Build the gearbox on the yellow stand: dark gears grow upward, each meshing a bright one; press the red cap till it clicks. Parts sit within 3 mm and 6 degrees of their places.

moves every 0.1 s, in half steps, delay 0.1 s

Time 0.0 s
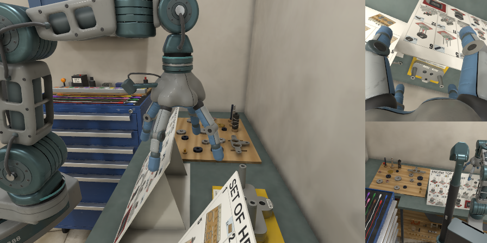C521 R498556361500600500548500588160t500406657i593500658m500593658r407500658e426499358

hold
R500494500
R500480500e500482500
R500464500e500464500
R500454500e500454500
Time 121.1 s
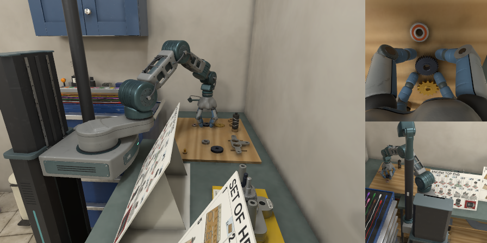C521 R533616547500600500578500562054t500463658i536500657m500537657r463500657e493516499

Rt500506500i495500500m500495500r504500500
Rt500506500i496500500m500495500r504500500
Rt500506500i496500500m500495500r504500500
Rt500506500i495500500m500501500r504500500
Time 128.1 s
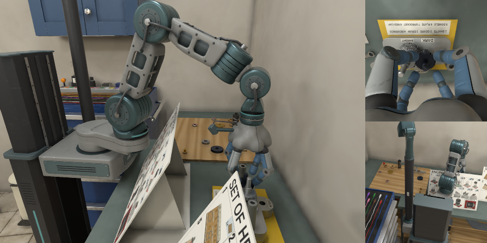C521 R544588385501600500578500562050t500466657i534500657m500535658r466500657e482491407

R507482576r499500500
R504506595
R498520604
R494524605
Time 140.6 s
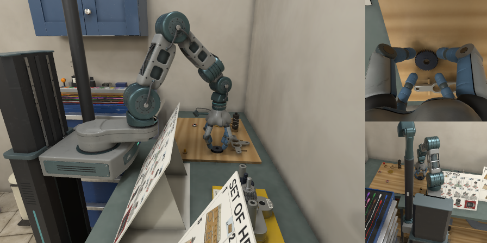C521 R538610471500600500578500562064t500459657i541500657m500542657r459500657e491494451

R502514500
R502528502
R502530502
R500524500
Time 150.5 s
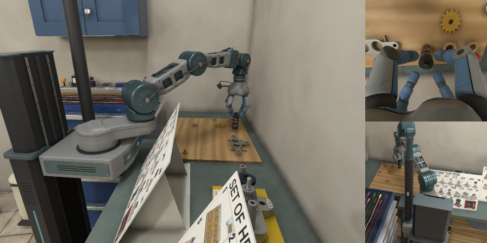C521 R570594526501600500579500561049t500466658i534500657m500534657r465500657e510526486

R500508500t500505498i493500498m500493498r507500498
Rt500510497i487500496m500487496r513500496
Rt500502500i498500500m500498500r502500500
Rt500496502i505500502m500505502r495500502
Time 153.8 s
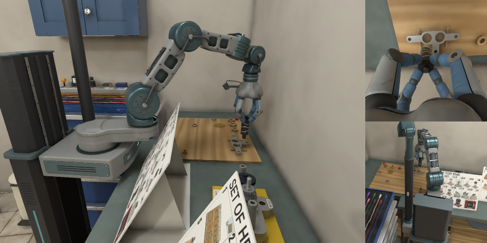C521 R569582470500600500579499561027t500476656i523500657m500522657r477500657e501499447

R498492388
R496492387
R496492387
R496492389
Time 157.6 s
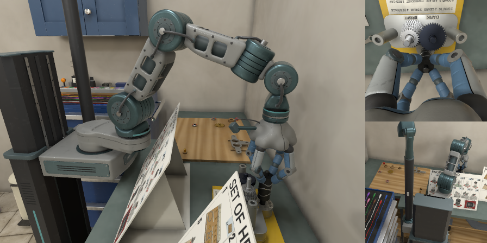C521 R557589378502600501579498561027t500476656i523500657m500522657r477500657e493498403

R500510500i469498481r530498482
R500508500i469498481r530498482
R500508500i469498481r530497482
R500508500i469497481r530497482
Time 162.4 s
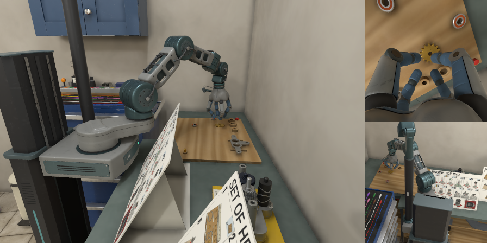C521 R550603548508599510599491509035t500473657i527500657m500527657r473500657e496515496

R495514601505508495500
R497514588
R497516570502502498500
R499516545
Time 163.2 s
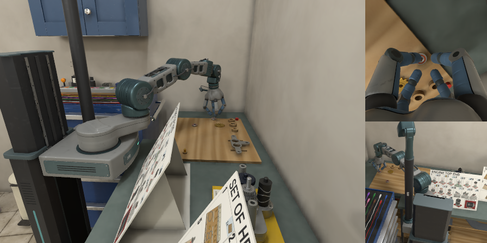C521 R549609573511599512599489503035t500473657i527500657m500527657r473500657e495535511

hold
Rt500504500i496500500m500495500r504500500
R500504500
R500506498t500504500i496500500m500495500r504500500
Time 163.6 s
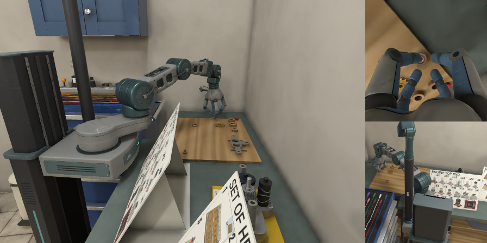C521 R549609573511599512599488503031t500475657i525500657m500525657r475500657e495535511

R500508498t500504500i496500500m500495500r504500500
R498508498t500504500i496500500m500495500r504500500
R498508500t500504500i496500500m500495500r504500500
R500508500t500505500i496500500m500495500r504500500
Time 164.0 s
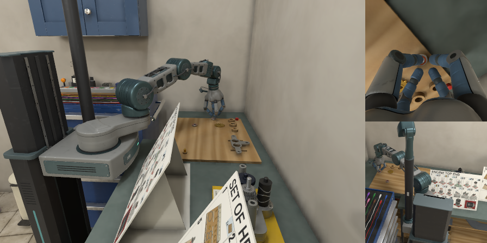C521 R549611573511599512599488503020t500480657i521500657m500519658r479500657e495535511

R500508500t500505500i496500500m500495500r504500500
R500508498t500505500i496500500m500495500r504500500
R498510498t500505500i496500500m500495500r505500500
R500512500t500505500i496500500m500495500r505500500
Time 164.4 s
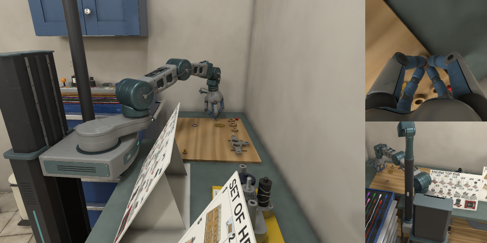C521 R549613572511599512599488503009t500486657i516500657m500513658r484500657e495536511

R500512500t500505500i496500500m500495500r505500500
R498512498t500505500i495500500m500494500r504500501
R491512498t500505500i495500500r504500501
R485512495i494500500r504500501
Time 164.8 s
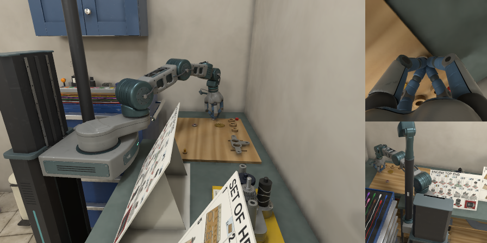C521 R549613572512599513599488503001t500490658i513500658m500510659r489500657e495535511

R471512489i493500499r505500500
R464514483t500505497i493500497m500492496r505500498
R461514479t500509495i488500494m500487493r509500495
R461514479t500513494i484500491m500482490r514500492
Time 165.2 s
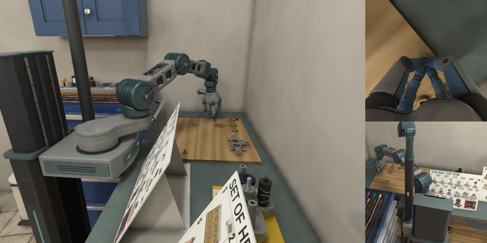C521 R544613570512598513599487503001t500490659i512500659m500510660r490500658e492526508

R468512484i484500491
R477512488t500512494
R486512493
hold
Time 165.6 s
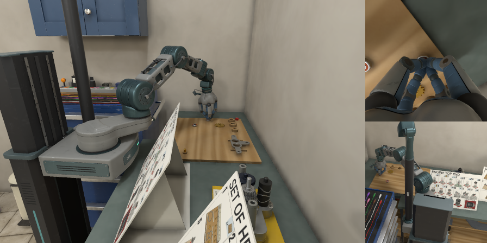C521 R539613568512598513599488503000t500491659i511500659m500510659r490500658e490521507

hold
hold
R497504496t500511494i486500492m500484491r513500493
R495494495496500503500t500505496i491500494m500491494r507500495
R485480485491500506500t500497498i500500497m500501497r499500498
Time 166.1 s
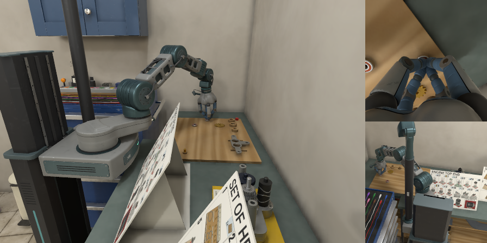C521 R538613567511599512599488503000t500491659i511500659m500510659r490500658e490521507

R477466476488500511500t500493498i505500498m500507498r495500499
R469468469484500513500t500494499i504500499r495500500
R469476467485500515500i503500500
R475484474490500510500
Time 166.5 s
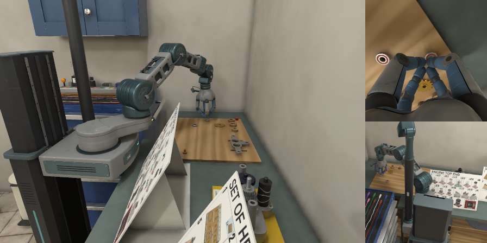C521 R532608562503600503600496504011t500485657i515500657m500515657r485500657e488518506

R484490481
R492496489
hold
hold
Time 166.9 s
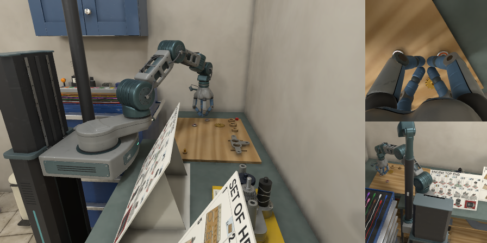C521 R529606558500600500600500504013t500484657i516500657m500516657r484500657e488516504

Rt500499501i501500501r499500500
Rt500488504i515500505m500511504r484500505
Rt500464508i551500507m500536508r449500507
Rt500441504i588500493m500561504r413500493
Rt500438497i588500480m500565497r413500481
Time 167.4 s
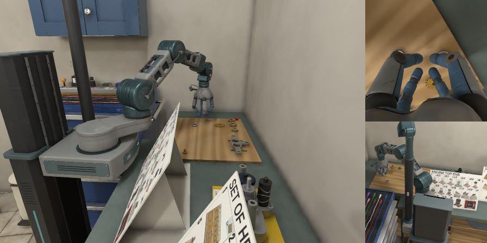C521 R529606558500600500600500504055t500461664i543500665m500535663r456500665e488516505

Rt500456492i559500478m500548492r441500478
Ri528500483m500526493
Ri514500490r488500491
Ri509500492r491500492
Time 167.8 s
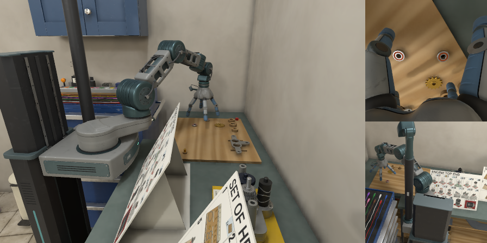C521 R529606558500600500600500504160t500408658i616500644m500592658r384500645e488516505

Rt500506500m500494500
R498500498500498500500t500512500m500488500
Rt500512500m500488500
R497500496500496500500t500511500m500489500
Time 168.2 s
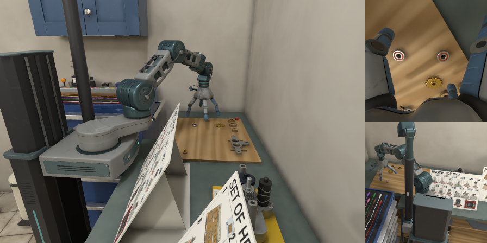C521 R529606558500600500600500505151t500416658i624500638m500585658r377500638e488516504

R497502495500494500500t500512500m500489500
R495502493500494500500t500512500m500489500
R493504493500492500500t500511500m500489500
R490504492500490500500t500511500m500489500
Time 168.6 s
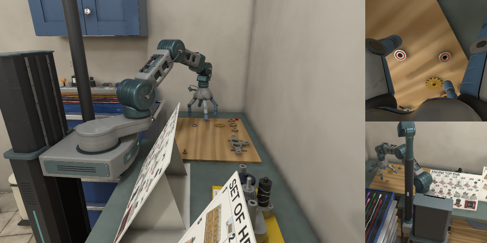C521 R528606557500600500600500509123t500430658i624500638m500572658r376500638e487514504

R490504490500488500500t500512500m500489500
R490504490500488500500t500511500m500489500
R489506488500486500500t500512500m500489500
R489506488500484500500t500512500m500489500
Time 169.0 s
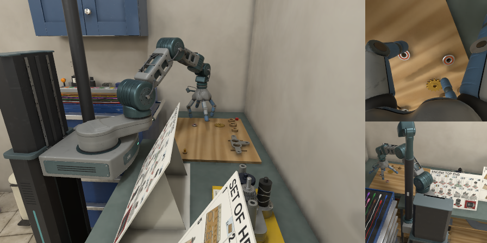C521 R526607555500600500598500518097t500444658i624500638m500560658r376500638e486512502

R490504490500484500500t500512493m500488500
R490504490498484500500t500512482m500488494
R490504490500482500500t500512474m500487484
R490504490500482500500t500512477m500489478
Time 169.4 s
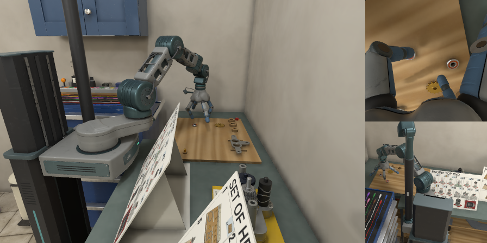C521 R524609553501600500595500530067t500460646i624500638m500546655r376500638e485511500

R489504488500484500500t500511486m500488475
R490504490500484500500t500503495m500489482
R490504490500484502500t500504499m500490490
R490504490500484502500t500502499i499500500m500500501r500500501
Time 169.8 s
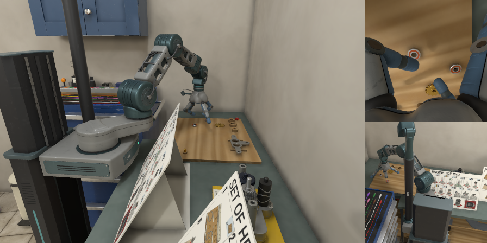C521 R522609551501600500591499542042t500470628i624500638m500531630r376500638e485509499

R492506489500484500500i500500499m500497499
R489506488500484500500t500501500
R489506488500484500500i501500499
R490508490500486500500i499500501
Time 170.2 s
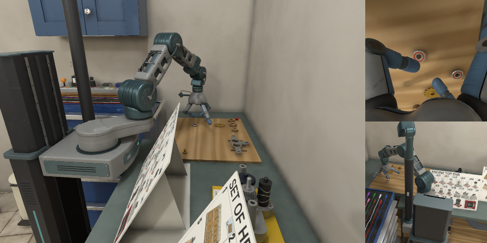C521 R519611548500600500585500552036t500473627i623500638m500528629r376500638e484508497

R492508491500488500500i501500500
R492510491498490500500i500500501r500500499
R492510491500492500500i501500500
R493512493500494500500
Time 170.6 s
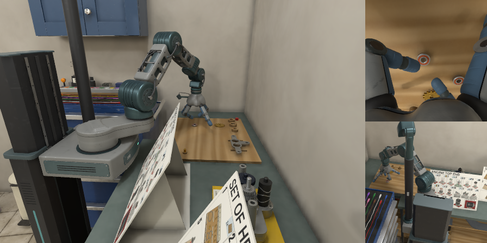C521 R518613546500600500580500560035t500473628i624500638m500527628r376500638e484507497

R495512495500496500500
R497510496500496500500
R498506498
hold
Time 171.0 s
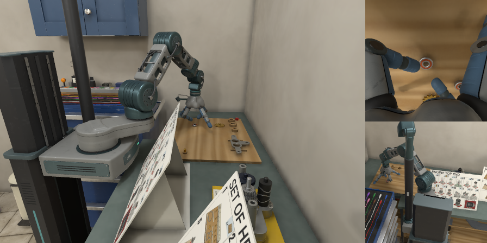C521 R517615546500600500578500562035t500473628i624500638m500527628r376500638e484507497

hold
R500500500
hold
R500502500
R500512500
R500522498
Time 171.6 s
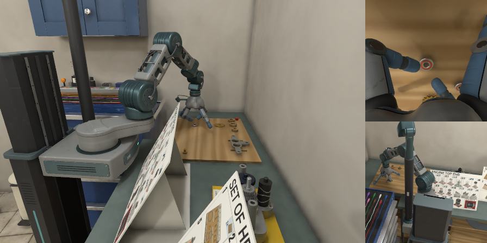C521 R517616546500600500578500562035t500473628i624500638m500527628r376500638e484508497

R500528498
R500528500
R500520500
R500512500
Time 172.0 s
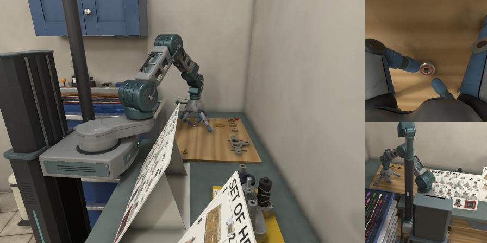C521 R517621545500600500578500562035t500473628i624500638m500527628r376500638e486511499

Ri501500499
Ri501500499
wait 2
R500504500t500505500i499500501m500494500
R500506500
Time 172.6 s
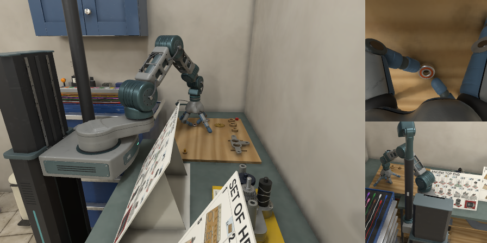C521 R517622545500600500578500562035t500473628i626500636m500527628r375500638e486511499

R500506500t500505500
Rt500505500m500494500
Rt500505500m500495500
Rt500505500m500494500
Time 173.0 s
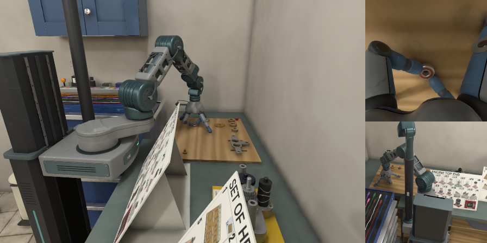C521 R517622546500600500578499562022t500480628i626500636m500520629r375500637e486511499

Rt500502497i497500502m500496496r502500502
Rt500503496i495500505m500495494r505500504
Ri494500506r506500506
R502502498m500494495
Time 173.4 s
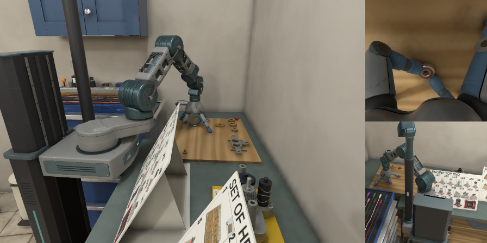C521 R517622546500600500578499562022t500480628i625500637m500521628r375500637e486511499

R501492496t500504497
R502478491i493500507m500493495r507500506
R504462479t500504496i492500506m500493494r508500506
R506452460t500505496i493500505m500492494r507500505
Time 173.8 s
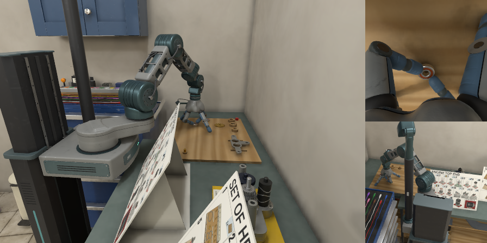C521 R517618544500600500578500562022t500480628i618500643m500521628r382500643e485508496

R513458430i494500505m500491493r507500505
R521468408i493500505r507500505
R524474395t500506495i493500505m500490492r507500505
R524476393r507500505
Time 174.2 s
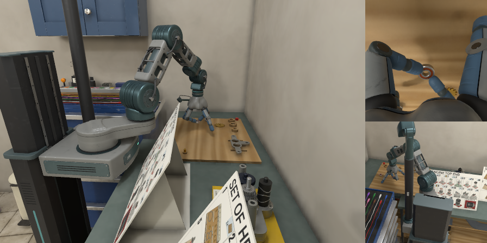C521 R521610526501600501578499562022t500480627i610500649m500521628r390500649e485499482

R524478393i495500503r507500504
R526478393i495500503r506500503
R528478393
R528478393i496500502r504500502
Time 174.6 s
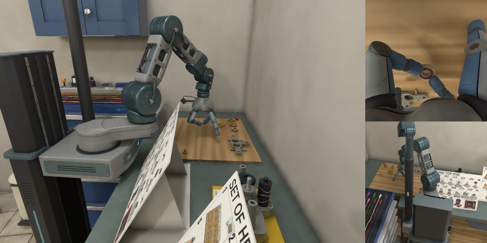C521 R526606503500600501578499562022t500480627i605500653m500521628r398500653e485494465

R528478395m500490491r505500502
R528478395
R526478393i497500501
R526478393
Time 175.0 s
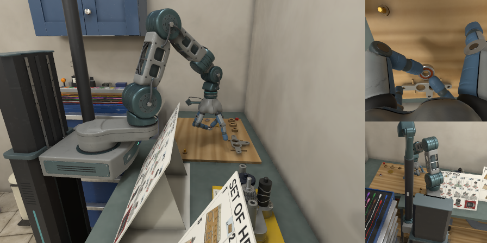C521 R532601480500600501578499562022t500480627i602500654m500521628r402500655e483491450

R526478395i496500502
R526478395
R526478393
R524478393
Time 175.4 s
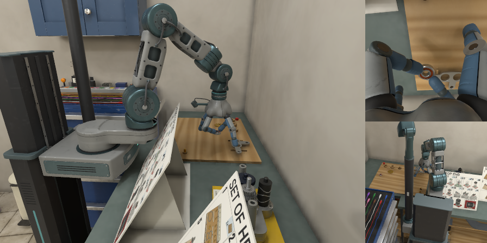C521 R537596457500600501578499563022t500480627i598500656m500521628r403500656e481489438

R524478393
R521478392
R519478392
R518478393
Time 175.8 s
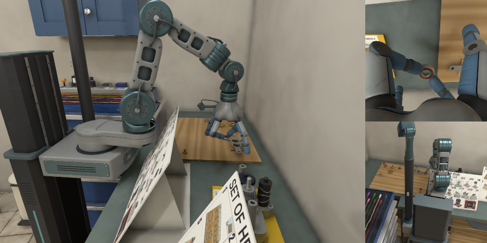C521 R541591434500600501578499563022t500480627i598500656m500521628r403500656e480489427

R516478393
R513480391
R511480390
R509480390
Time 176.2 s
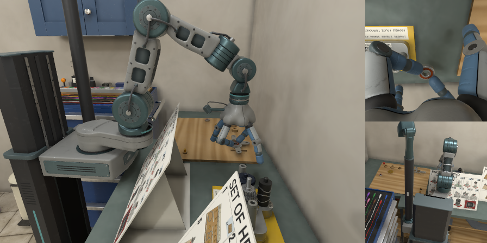C521 R544587410500600500578500563022t500480627i598500656m500521628r403500656e480489417

R505488393
R502500398
R501514414
R501522433
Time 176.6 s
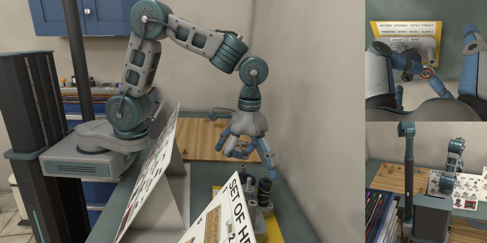C521 R545587389500600501578500563022t500480627i598500656m500521628r403500656e482491407

R500524459
R500520480
R499512494
hold
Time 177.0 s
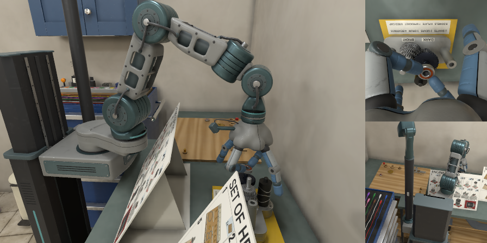C521 R544591383500600500578500562022t500480627i598500656m500521628r403500656e484493404

hold
hold
hold
R500504502
R498508502
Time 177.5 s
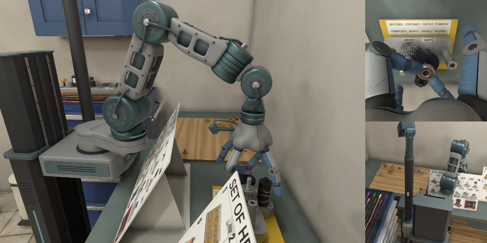C521 R544591383500600500578500562022t500480627i598500656m500521628r403500656e484493404

R498510502
R500510502
R500508500
R500508500
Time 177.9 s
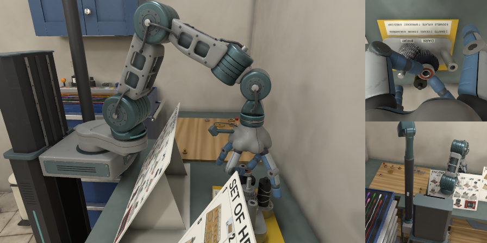C521 R544593383500600500578500562022t500480627i598500656m500521628r403500656e484493404

hold
hold
R500502500t500504498m500492494
R500498500t500501499m500497498
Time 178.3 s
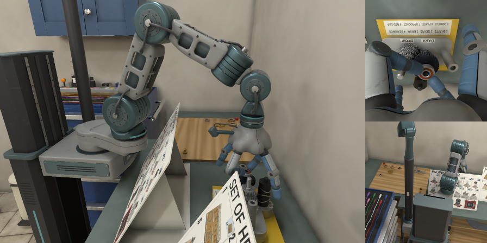C521 R544593383500600500578500562022t500480627i598500656m500521628r403500656e485493404

R500490500t500499500m500501500
R500484498t500497500m500504500
R500486498
Ri512500493m500503500r488500494
